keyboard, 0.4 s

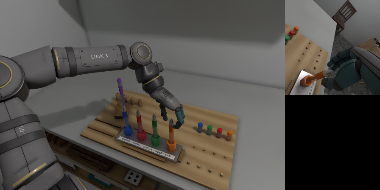R 52 395 396, 0 100 0, 70 0 -71, 27, tips 12 19 104, 20 59 105, 5 59 105. Base. Camera 1354, -5 59 81, 100 9 0

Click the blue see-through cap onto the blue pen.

> d25 r1 w17 q15
